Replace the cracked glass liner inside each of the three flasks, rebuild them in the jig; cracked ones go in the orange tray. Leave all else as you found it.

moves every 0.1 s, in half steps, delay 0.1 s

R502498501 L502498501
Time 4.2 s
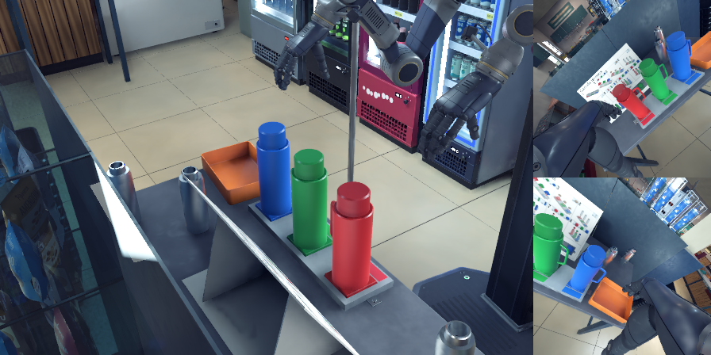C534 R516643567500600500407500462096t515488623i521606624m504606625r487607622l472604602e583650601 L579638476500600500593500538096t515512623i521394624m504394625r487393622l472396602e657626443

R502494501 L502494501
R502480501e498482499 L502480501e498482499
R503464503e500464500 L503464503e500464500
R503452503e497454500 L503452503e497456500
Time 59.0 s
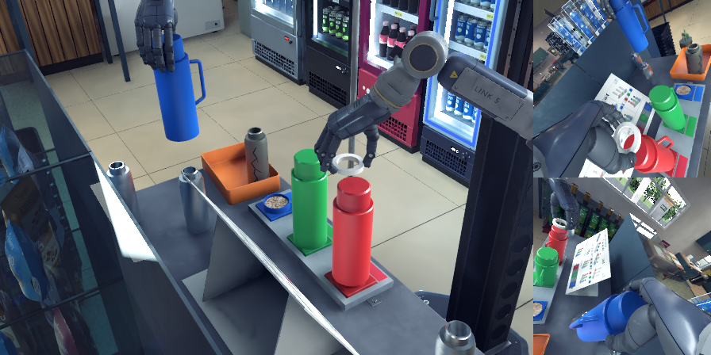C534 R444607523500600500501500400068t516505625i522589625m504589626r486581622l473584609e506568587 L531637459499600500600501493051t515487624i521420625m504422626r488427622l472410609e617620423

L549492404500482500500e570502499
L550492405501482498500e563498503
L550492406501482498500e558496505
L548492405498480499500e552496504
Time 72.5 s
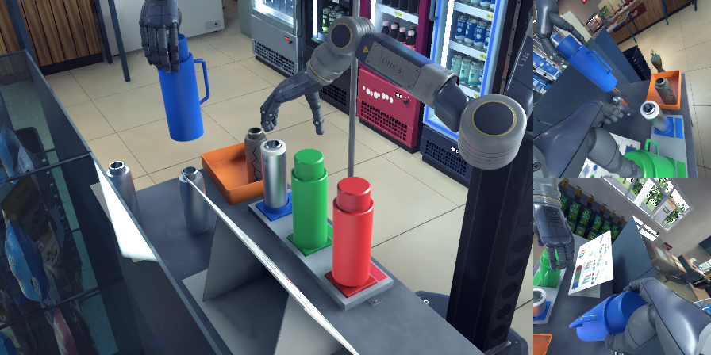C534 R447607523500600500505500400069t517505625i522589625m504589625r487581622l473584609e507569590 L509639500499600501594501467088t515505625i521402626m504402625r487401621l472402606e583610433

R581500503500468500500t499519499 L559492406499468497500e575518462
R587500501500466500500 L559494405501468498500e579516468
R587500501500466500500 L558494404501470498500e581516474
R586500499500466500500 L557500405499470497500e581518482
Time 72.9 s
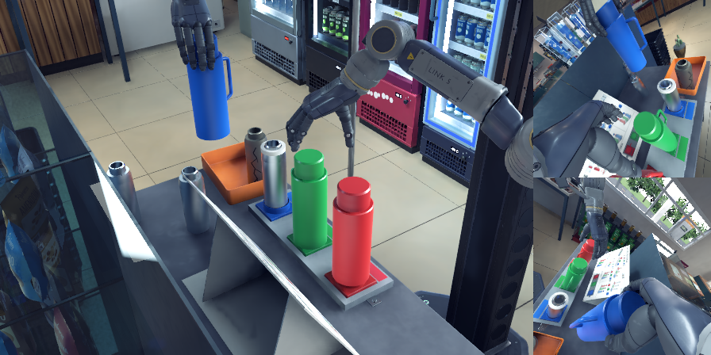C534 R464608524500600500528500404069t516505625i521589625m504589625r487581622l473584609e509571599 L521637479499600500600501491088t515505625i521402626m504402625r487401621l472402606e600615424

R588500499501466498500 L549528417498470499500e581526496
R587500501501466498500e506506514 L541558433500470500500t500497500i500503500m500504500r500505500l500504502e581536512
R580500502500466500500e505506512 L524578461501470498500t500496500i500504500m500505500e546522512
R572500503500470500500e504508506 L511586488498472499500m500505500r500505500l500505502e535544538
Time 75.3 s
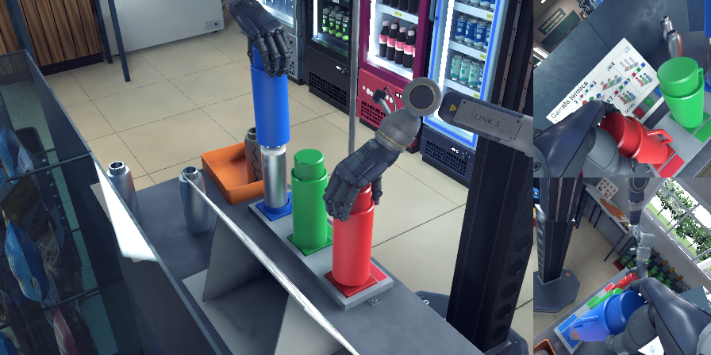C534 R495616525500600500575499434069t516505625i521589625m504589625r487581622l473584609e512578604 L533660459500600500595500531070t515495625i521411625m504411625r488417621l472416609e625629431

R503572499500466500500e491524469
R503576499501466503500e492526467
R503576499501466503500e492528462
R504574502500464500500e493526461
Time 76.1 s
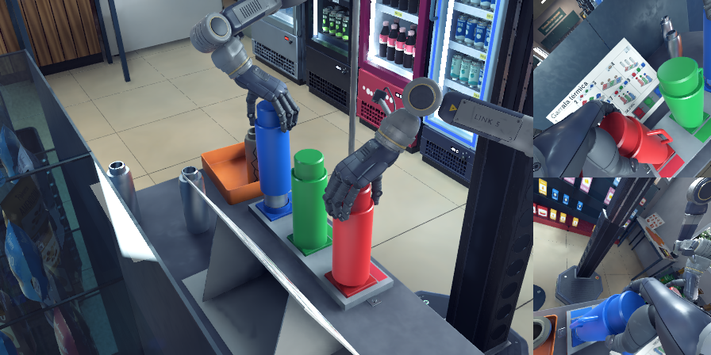C534 R495650524501600500598499481069t516505625i521589625m504589625r487581622l473584609e509591589 L533660459500600500595500530070t515495624i522410625m504411625r488417621l472416609e626629431

R502540501499480502500
R504522502500488500500
R504514502500494500500
R502510501499496502500
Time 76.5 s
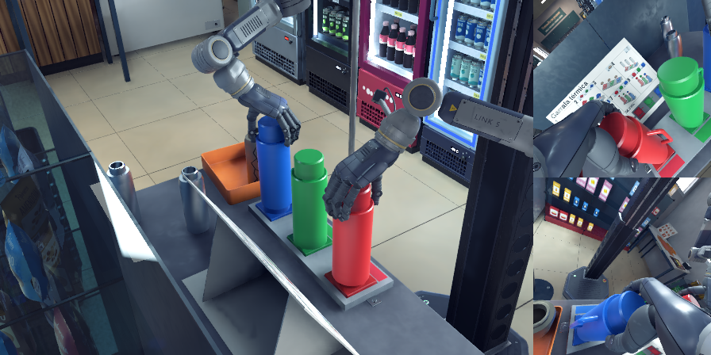C534 R495658524501600500600499494069t516505625i522589625m504589625r488581622l473584609e509594584 L533660459500600500595500530070t515495624i522410625m504411625r488417621l472416609e626629431

R502506501499496502500
Lt503484500i499511500m500507500
R504500500
hold
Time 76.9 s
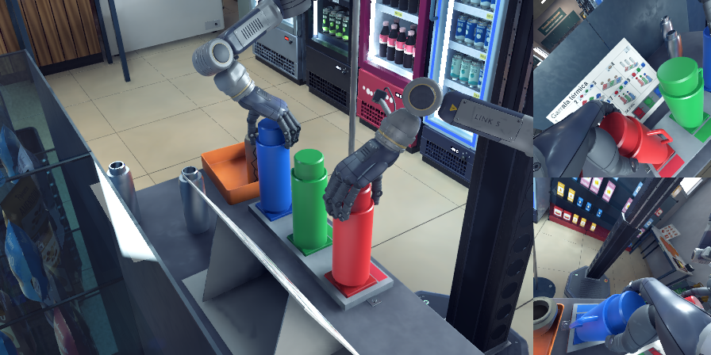C534 R495659524500600499600500496069t516505625i522589625m504589625r488581622l473584609e509594583 L533660459500600500595500530070t515495625i521410625m504411625r488417621l472416609e626629431

hold
R502500501
hold
Rt500525498i499485500m500492499r500498499 L502500501500486500500t502478499i499514500m500508499
R503502499t500526498i499484500 L502500501500464500500t502476499m500509499
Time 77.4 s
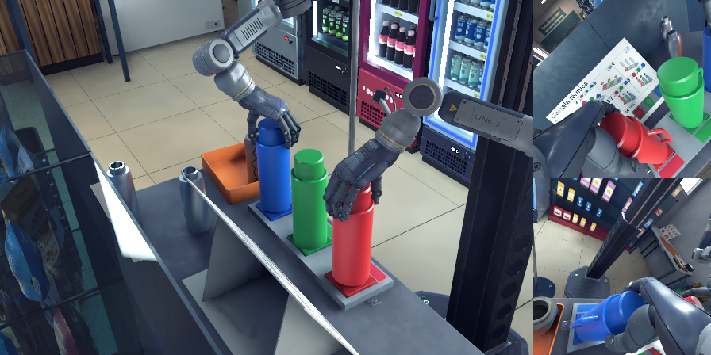C534 R495660524500600499600500496069t516505625i522589625m504589625r488581622l473584609e509594583 L533660459500600500595500532070t516495625i521411625m504411625r488417621l472416609e626629431

R503502499500512500500t500527498m500491499 L503498504500454500500t502475498i499516500m500510499r500501500
R504502502500534500500r501500500 L503498504500456500500t501475498m501510499
R504502502500556500500e515516546 L502500501500452500500e458512526
R504502502500570500500 L502500501500440500500
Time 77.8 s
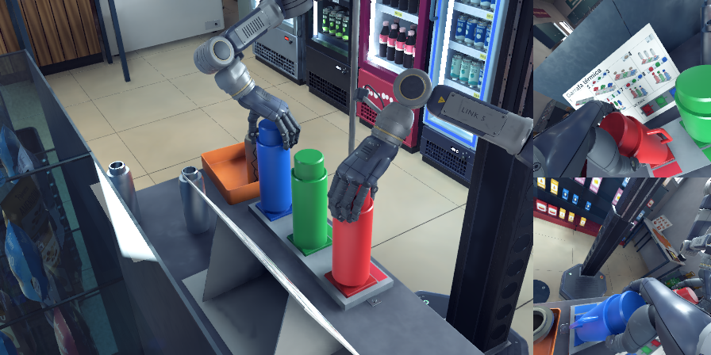C534 R495660524499600500598501479068t515505625i522589625m504589625r488581621l473584609e510596586 L533660459499600500580500561069t516495625i521411625m504411625r488418621l472416609e620633437

R504502502500574500500i499484499r500498500e527522565 L502498501500438500500
R504502502498570499500 L502494501501450498500
R504504500498554499500t501514500i499492500m500496500r500499500 L502492501501462498500
R505502498500530500500t501500500i500501500m500500501r500501500 L503492499500470500500
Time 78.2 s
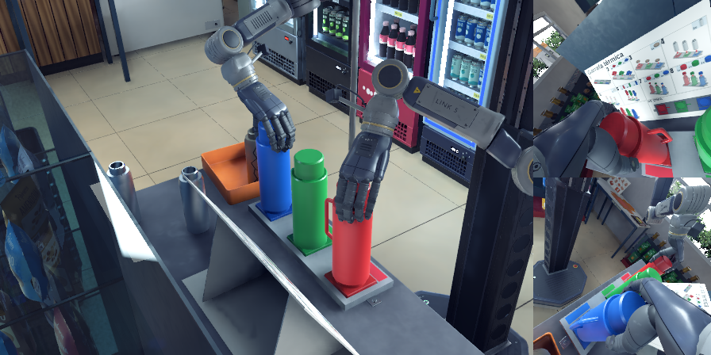C534 R495660525500600500575500433068t514505625i522588625m504588625r488581621l473584609e516600600 L533659460500600501549500587069t516495625i521411626m504412625r488418621l472416609e610635443

R504502500500514500500t500499500i500502500m500502500r500502500l500502500e504500509 L503494499500480500500
Rt500498500i500503500m500503500r500504500 L503498499500490500500
Rt501498500i500504500m500504499r500505500l500504500 L503498499
R503500499t501494500i500506500m500507500r500511500l500510498
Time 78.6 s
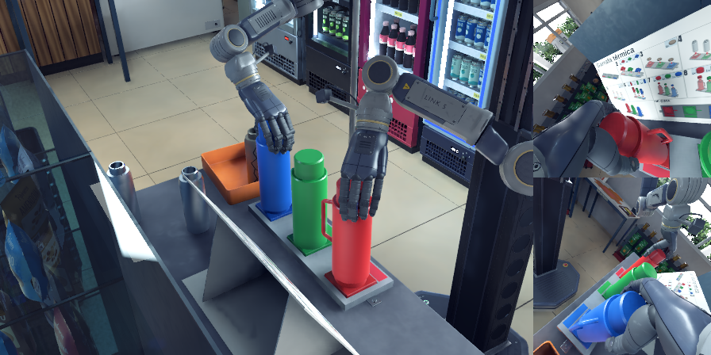C534 R495660524500600500568500426074t514501624i522591625m504591625r488584622l473586609e518601604 L533659460500600500537500593069t516495625i521411626m504412625r488418621l472416609e605635445

Rr500513500l500511496
Ri499503500l500508497
Rt500499500 L503498499500502500500
Ri499501500 L503490499500504500500
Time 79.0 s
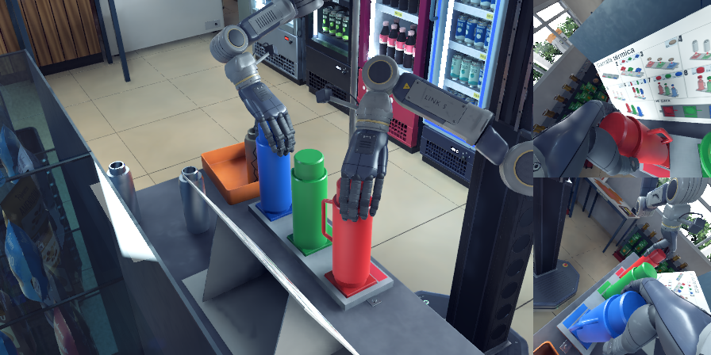C534 R495660524500600500568500426086t515496624i521597625m504597625r488597622l472597606e518601604 L533658460500600500537500593069t516495625i521411626m504412625r488418621l472416609e605635445

L503480499500508500500
L503466499500516500500e495486479
L503452499500524500500
L503440499500530500500
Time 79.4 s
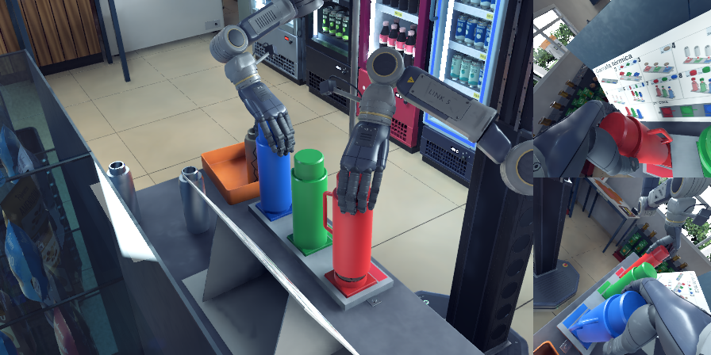C534 R495660524500600500568500426086t515496624i521597625m504597625r488598622l472598606e518601604 L533653460500600500546500589069t516495625i521411626m504412625r488418621l472416609e605633443

R504496500 L504434500500534500500
R504480502500502500500 L504432500500534500500
R502460501500506500500t500504500i500496500m500496500r500496500l500497501 L503430499500534500500t500476498e485470468
R503436499500512500500t500504501i500498501m500499500 L502430501500534500500e483466467
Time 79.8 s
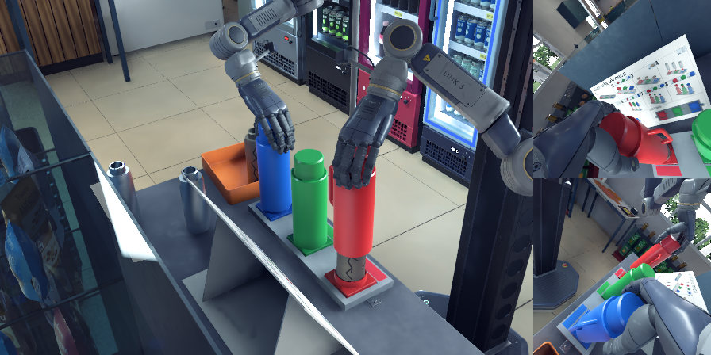C534 R495657524500600500567500426086t515496624i521597625m504597625r488598622l472597606e518600604 L533639459500600500566500575069t516495625i521411626m504412625r488418621l472416609e603629438

R504418496500516500500t500512501i500494501m500497500l500498501 L502430501500534500500e483468471
R517416475500518500500t500503500i500498500m500499500 L504432500500534500500e485468472
R532428454500518500500t500510500i500494500m500496500 L504432500500534500500e483466471
R544460430500518500500t500496499i500501499m500499500 L503430499502534501500e484458470
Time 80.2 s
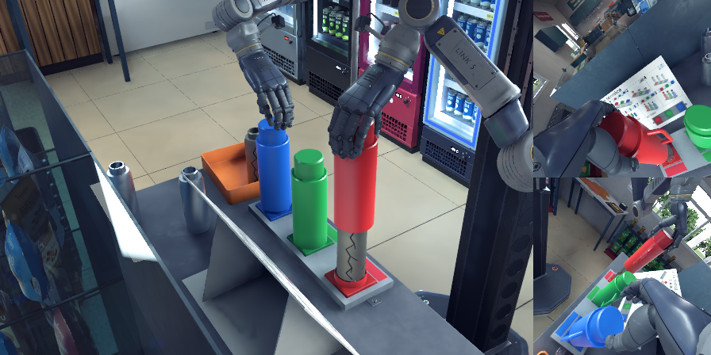C534 R497641521500600500557500418073t515504625i521592626m504594625r488594622l472595607e517594607 L533623460500600500584500554069t515495625i521411626m504412625r488418621l472416609e599621431

R551492416500518500500 L503432495502532501500e493444456
R552506410500518500500 L506438474500526500500e514434442
R554510411500518500500 L510448449500520500500e540436439
R554510411500520500500 L516468425502512501500e572448442
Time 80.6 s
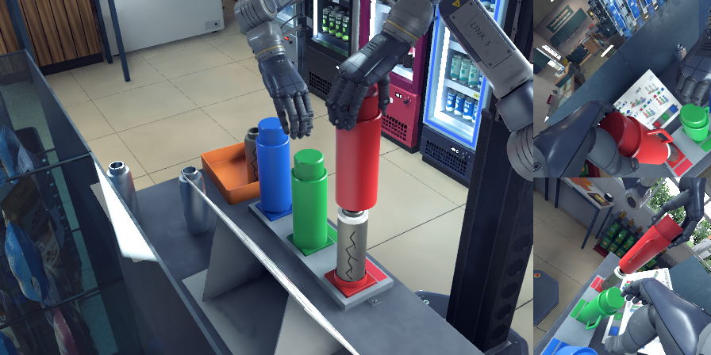C534 R508639502500600500545500411076t515501624i521593625m504593625r488594622l472595607e513592600 L533609456500600500594500534069t515495625i521411626m504412625r488418621l472416609e598609422

R556510412498520499500t500499500 L519488409502506501500e591472454
R556510412497518501500 L521498401e581494476
R555512413499518502500 L521498401499502502500e567508491
R553512413500520500500 L517500408e553510498
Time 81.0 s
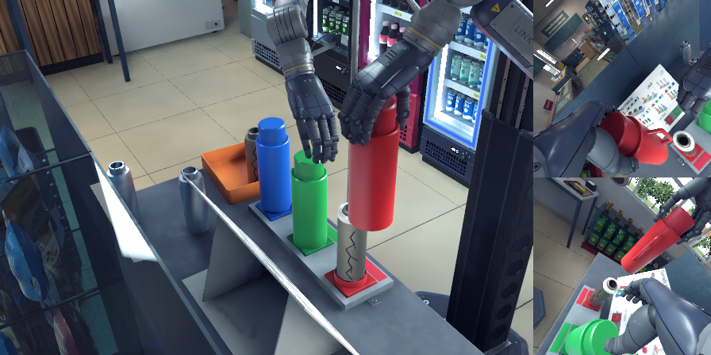C534 R520641482500600500532500405077t515500624i521593625m504593625r488594622l472595607e508591586 L537607435500600500596500530069t515495625i521411626m504412625r488418621l472416609e615602412

R552514414498520499500 L515500418500502500500
R546520422498518499500e503500419 L511498438500502500500
R540528435498516499500e507504428 L508498462
R527532460497512501500 L505498485
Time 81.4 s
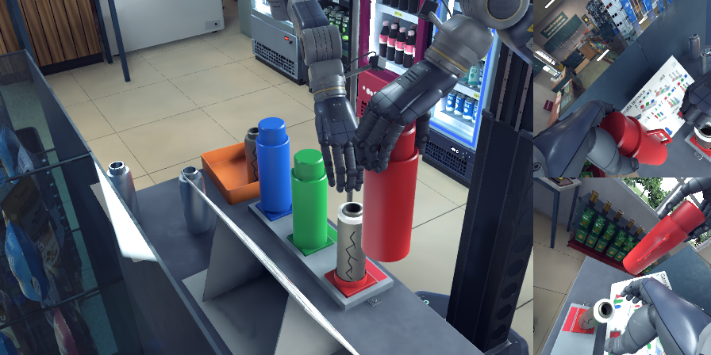C534 R530646463500600501518500402077t515500624i521593625m504593625r488594622l472595607e507590567 L540607418500600501596500528069t515495625i521411626m504412625r488418621l472416609e625604412

R514530485499508502500 L502496501
R504518500
hold
hold
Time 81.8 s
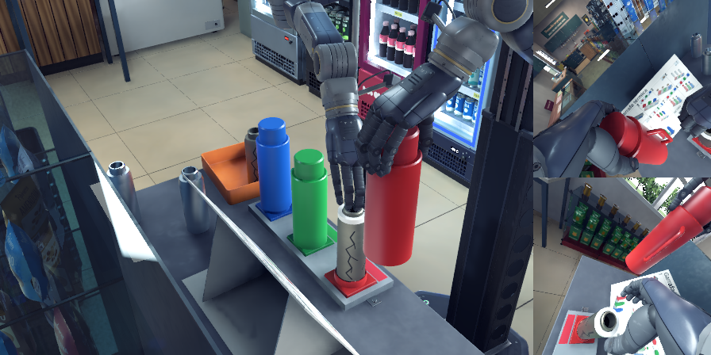C534 R533651459500600500514500401077t515500624i521593625m504593625r488594622l472595607e509592560 L540607417500600500596500528069t515495625i521411626m504412625r488418621l472416609e626604412

hold
hold
hold
R500498504
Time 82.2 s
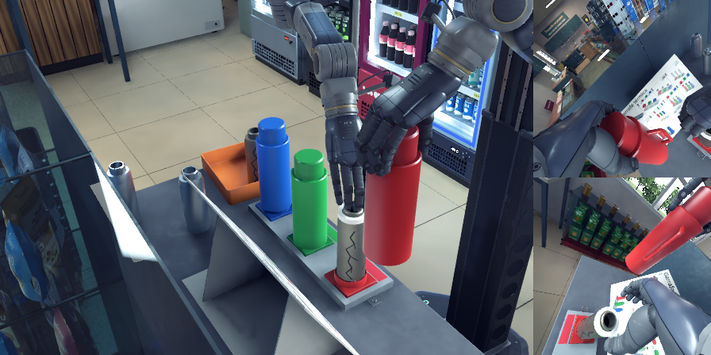C534 R533651459500600500514500401077t515500624i521593625m504593625r488594622l472595607e509592560 L540607417500600500596500528069t515495625i521411626m504412625r488418621l472416609e626604412

L499496506
hold
hold
L503498504
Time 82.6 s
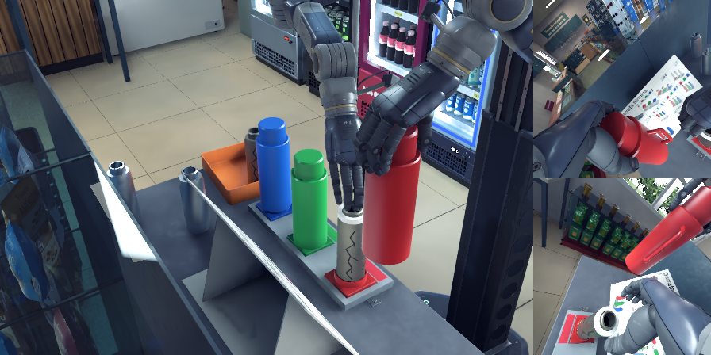C534 R533651459500600500514500401077t515500624i521593625m504593625r488594622l472595607e509592560 L540607417500600500596500528069t515495625i521411626m504412625r488418621l472416609e625604412

hold
R502508505t500502500i500498500r500496500l500497501
R501524507t500509501i500495501m500498500
R499548506t500505500i500494500m500495500r500495500l500496501
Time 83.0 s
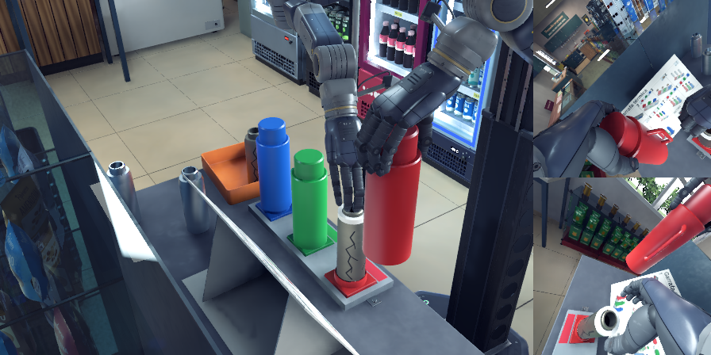C534 R533652459500600500514500401076t515501624i521592625m504593625r488592622l473593608e509592560 L540607417500600500596500528069t515495625i521411626m504412625r488418621l472416609e625604412

R500570504498500499500t500504500i500495500r500495500l500492501e512534499
R503570504t500502500m500495500r500495500l500492501
R503554504t500503500i500495500m500495500r500495500l500493500
R503532504t500503500m500495500r500495500l500495500
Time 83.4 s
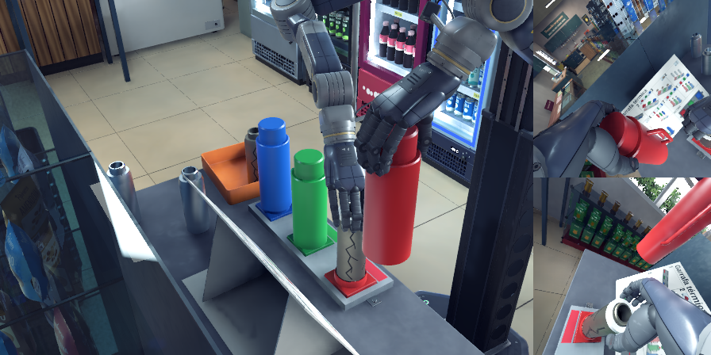C534 R533666460500600500514500401064t515507625i521586625m504587625r488586622l473584609e511599561 L540607417500600500596500528069t515495625i521411626m504412625r488418621l472416609e625604412

R501512503i500495500m500495500r500495500l500495500
Rt500503500i500495500m500495500r500495500l500494500
Rt500504500i500495500m500495500r500495500l500494500
Ri500495500m500495500r500495500l500495500
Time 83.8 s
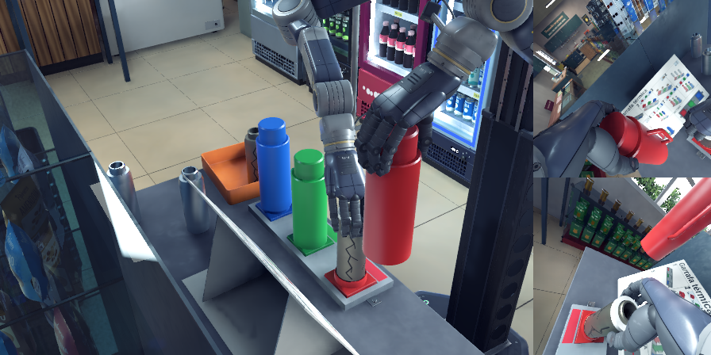C534 R533669460500600500514500401055t515510625i521580625m504581625r488580622l473577609e512602560 L540607417500600500596500528069t515495625i521411626m504412625r488418621l472416609e625604412

Rt500499500i500501500m500495500r500495500l500495500
Rt500503500i500498500m500499500l500501500
Rt500512499i500495499m500498499
Rt501521498i500490499m500497499
Rt501521497i500489499m500495499
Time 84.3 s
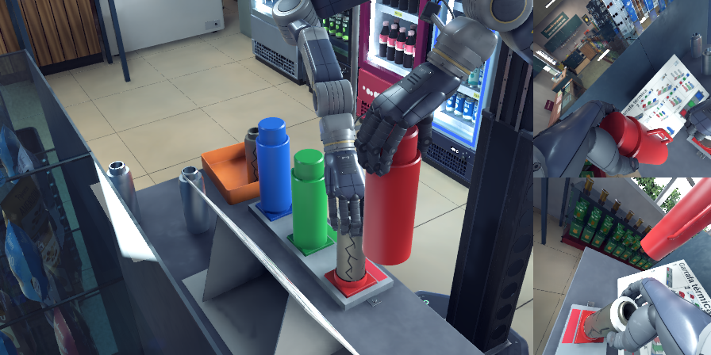C534 R533669460500600500514500401053t515511625i521579625m504579626r488574622l472574609e512602560 L540607417500600500596500528069t515495625i521411626m504412625r488418621l472416609e625604412

Rt501522496i500487498m500492498r500498500l500499500
R501490503500502500500t501521497m500491498r500497500l500498500
R501476503t501520497i499486498
R501452503500504500500
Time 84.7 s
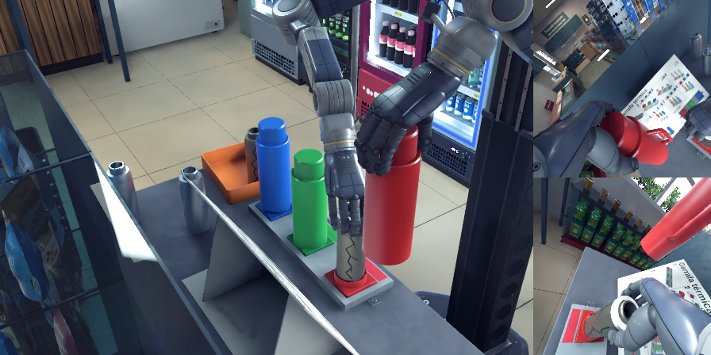C534 R533669460500600500513500401050t515513624i521579625m504579625r488573622l472574609e512601560 L540607417500600500596500528069t515495625i521411626m504412625r488418621l472416609e625604412

R500426504500506500500e486462502
R494408504500508500500e483452503
R486402502500508500500e484450501
R469406500500508500500e487452500
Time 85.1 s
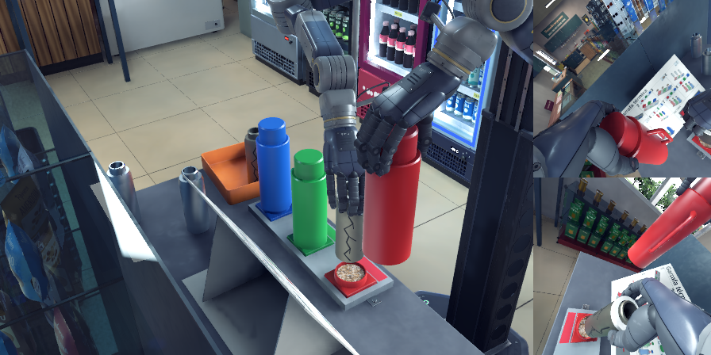C534 R532654460500600500509500400050t515513625i521579625m504579625r488571622l472574609e509594561 L540607417500600500596500528069t515495625i521411626m504412625r488418621l472416609e625604412

R445418497500510500500e489458504
R426444505500510500500e493474514
R412476518500508500500e495492527
R410494537500508500500e497506537 Lt499476498
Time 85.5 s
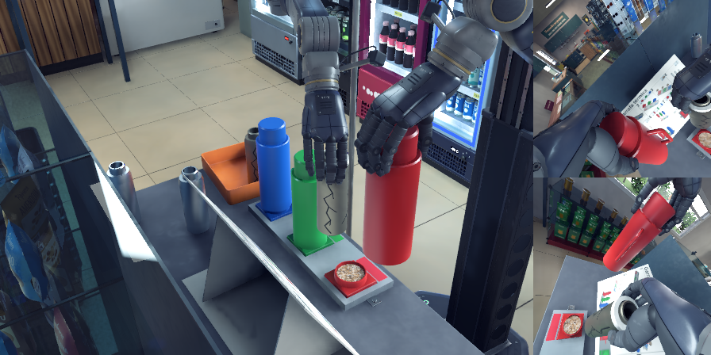C534 R520638459500600500502500400050t515513625i521579625m504579625r488571622l472574609e507585563 L540607417500600500596500528069t515495625i521411626m504412625r488418621l472416609e625604412

R415500558500510500500e498508553
R423500573500510500500e500508563
R429500578499510502500e502508566
R434500581499508502500e506506568
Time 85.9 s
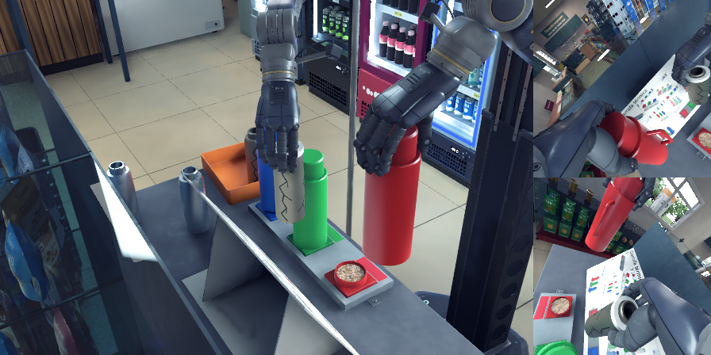C534 R501637470500600500495500400050t515513625i521579625m504579625r488571622l472574609e506587574 L540607417500600500596500528069t514495625i521411626m504412625r488418621l472416609e626604412

R435500584500508500500e509504563
R439500586500510500500e512508560 Lt502476498
R441500587500510500500e516512557
R443502586500508500500e518510554
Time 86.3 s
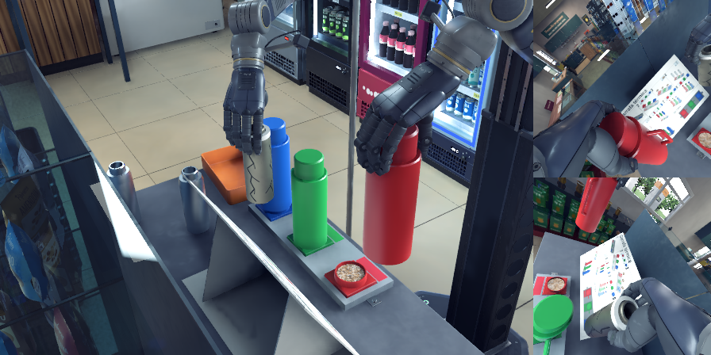C534 R486638488500600500488500401050t515513625i521579625m504579625r488571622l472574609e509588590 L540607417500600500596500528069t514495625i521411626m504412625r488418621l472416609e626604412

R444502588500508500500e518506549
R446500589500510500500e518504545
R448498590502510501500e520504544
R450500591502508501500e520504539
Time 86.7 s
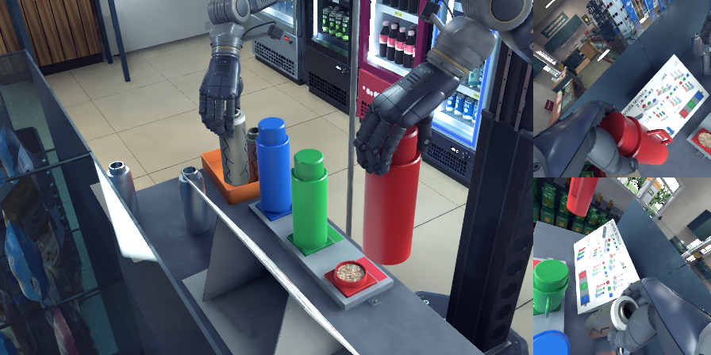C534 R473638508500600499481499402050t515513625i521579625m504579625r488571622l472574609e513590602 L540607417500600500596500528069t514495625i521411626m504412625r488418621l472416609e625604412

R451500592500508500500e519504534
R457500595500510500500e520504535
R464500598500510500500e522504536
R477500598500508500500e528504539
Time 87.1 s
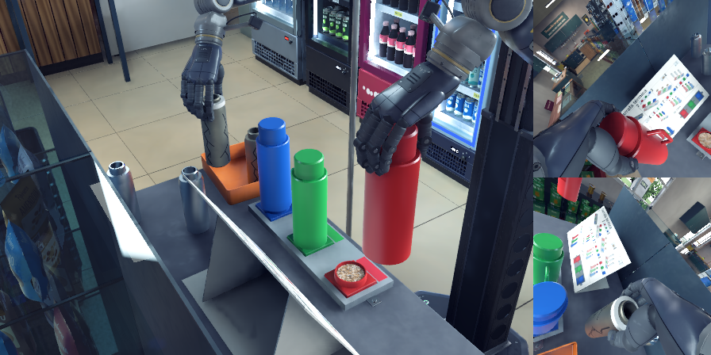C534 R462639528500600499474499403050t515513625i521579625m504579625r488571622l472574609e518591612 L540607418500600500596500528069t514495625i521411626m504412625r488418621l472416609e626604412

R494500600502510501500e536506545
R515512595502510501500e545514548
R529534584500508500500e552526544
R531558563500508500500e549534532
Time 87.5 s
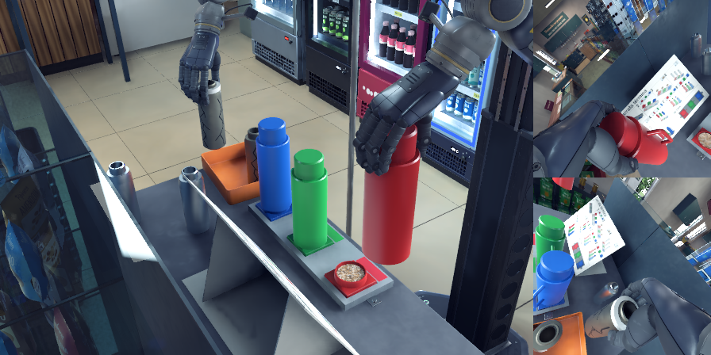C534 R460640550500600500467500406050t515513625i521579625m504579625r488571622l472574609e527593622 L539607418500600500596500528069t514495625i521411626m504412625r488418621l472416609e625604412

R521574538500508500500e536538514
R512570517501508498500e521534499
R505554507e510526494
R504530502e503514495 Lt503475498
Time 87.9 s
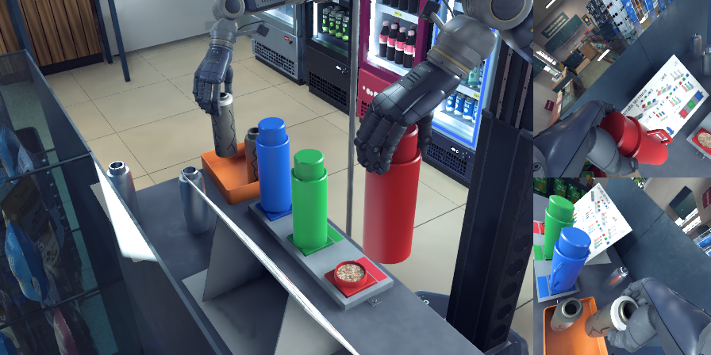C534 R464655560500600500461500408050t515513625i521579625m504579625r488571622l472574609e536601627 L540607418500600500596500528069t514495625i521411626m504412625r488418621l472416609e625604412

hold
hold
hold
hold
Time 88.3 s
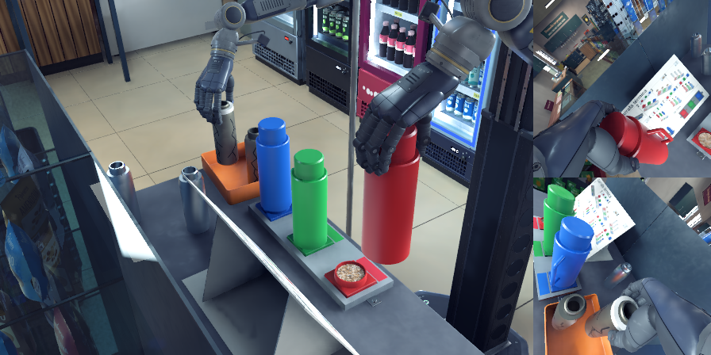C534 R464659560500600500461500408050t515513625i521579625m504579625r488571622l472574609e537603626 L539607418500600500596500528069t516495625i521411626m504412625r488418621l472416609e625604412

hold
R501498498 Lt500475498
hold
R503498499
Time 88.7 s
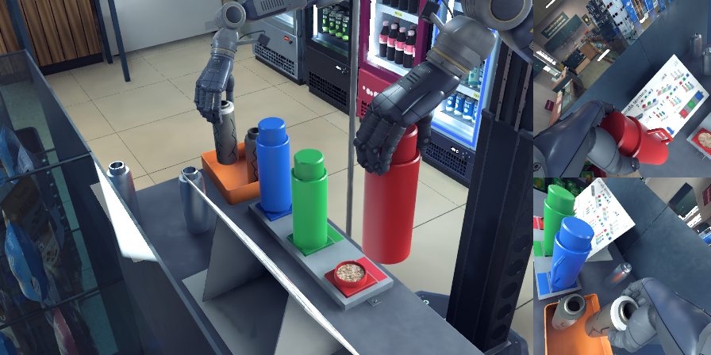C534 R464659560500600500461500408050t515513625i521579625m504579625r488571622l472574609e537603626 L539607418500600500596500528069t516495625i521411626m504412625r488418621l472416609e625604412

hold
hold
R503510499499502502500
R503524499
R503542499500500500500
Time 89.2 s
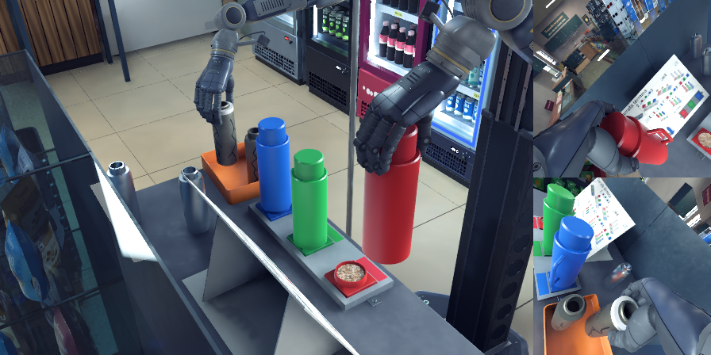C534 R464661559500600500460500408050t515513625i521579625m504579625r488571622l472574609e537604626 L540607418500600500596500528069t516495625i521411626m504412625r488418621l472416609e625604412

R503554499
R504554500e499522484
R504546502e500516487
R502532501e499512488
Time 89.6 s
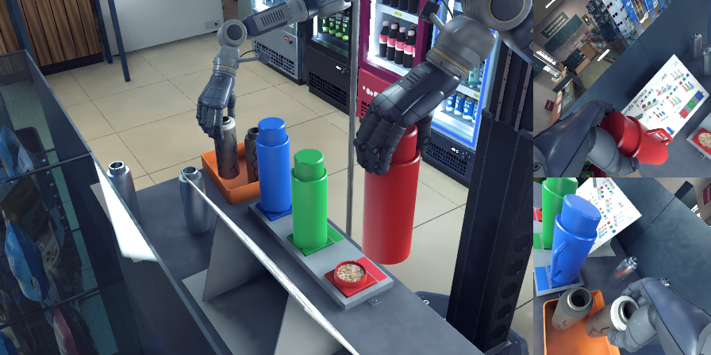C534 R464672559500600500460500408050t515513625i521579625m504579625r488571622l472574609e538609623 L539607418500600500596500528069t516495625i521411626m504412625r488418621l472416609e625604412

R503520499t500516498i500490499m501494499
Rt500505500i500497500m500498500
Rt500499500i500501500m500501500r500501500l500501500
R504498502500498500500t500498500i500502500m500502500r500503500l500503500
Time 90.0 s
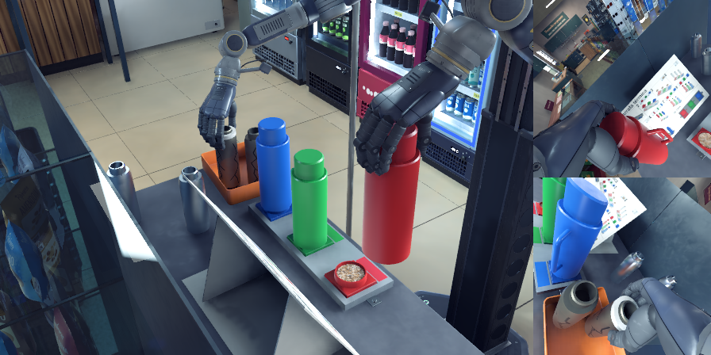C534 R464677559500600500460500408051t515512625i521579626m504579626r488571622l472574609e538611622 L540607418500600500596500528069t516495625i521411626m504412625r488418621l472416609e625604412

Rt500497500i500503500m500503500r500504500l500504500 Lt499475498
Rt500496500i500504500m500504500r500505500l500505500
R502500501t500494500i500507500m500507500r500514500l501512500
Rt500496500r500513500
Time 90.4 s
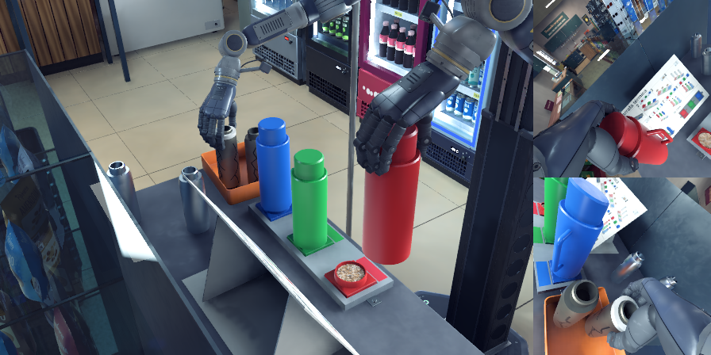C534 R464677559500600500461500408058t515509625i521582626m504582626r488575622l472577609e538611621 L540607418500600500596500528069t514495625i521411626m504412625r488418621l472416609e625604412

R502498501i500503500
R502496501
R501486503l500501500
R503476504t500504500i500497500m500496500r500496500l499496500
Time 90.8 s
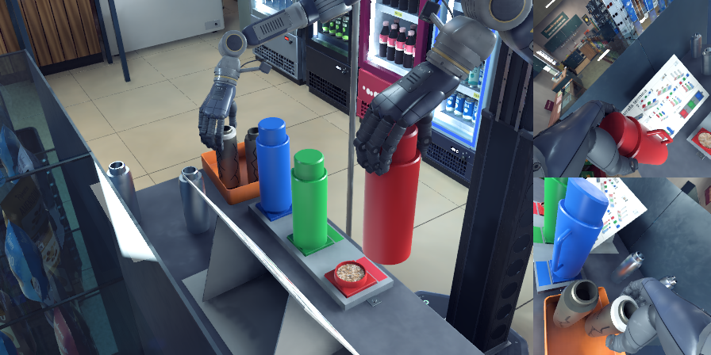C534 R464677559500600500461500408067t515505625i521588626m504588626r488588622l473588609e538611621 L540607418500600500596500528069t514495625i521411626m504412625r488418621l472416609e625604412

R503472504i500496500m500495500r500495500l499495500 Lt502475498
R502474501i500496500m500495500r500495500
R503482499t500504500i500496500m500495500r500495500l500496500
Ri500496500m500495500r500495500l500495500
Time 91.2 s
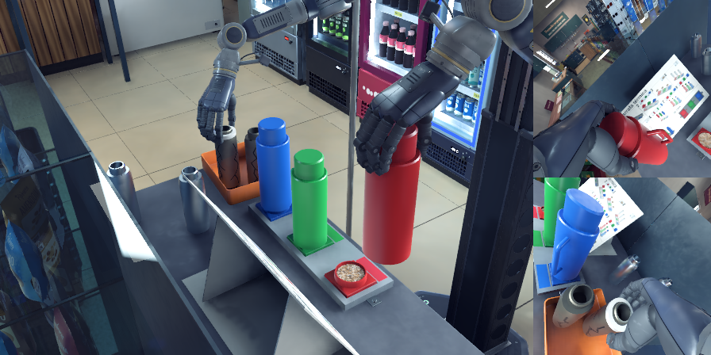C534 R464672560500600500461500408060t515509625i521584626m504584626r488584622l472583609e538609623 L540607418500600500596500528069t515495625i521411626m504412625r488418621l472416609e625604412

Rt500504500i500495500m500494500r500495500l500495500
Rt500504500i500495500m500494500r500495500l500495500
Rt500499500i500495500m500499500r500495500l500495500
Rt500501500i500499500m500499500r500495500l500497500
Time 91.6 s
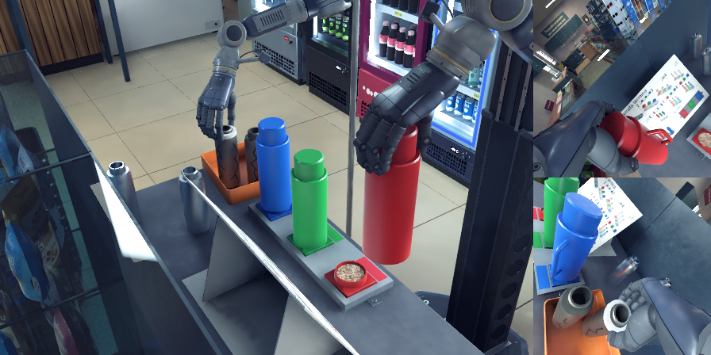C534 R464671560500600500461500408052t515511625i521579626m504578626r488578622l472578609e538609623 L540607418500600500596500528069t515495625i521411626m504412625r488418621l472416609e625604412

Rt500507499i500498499m500498499
Rt501514499i500496499m500496499
Rt501516498i500493499
Rt501514499m500495499
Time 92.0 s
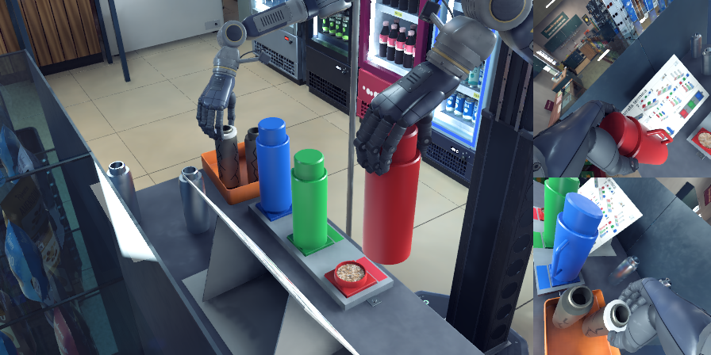C534 R464671560500600500461500408050t515513624i521579625m504578626r488573622l472575609e538609623 L540607418500600500596500528069t515495625i521411626m504412625r488418621l472416609e625604412

R502496501t500515498i500490499m500493498r500498500l500498500
R502484501500502500500
R503468499500504500500
R498446490500506500500e487470512
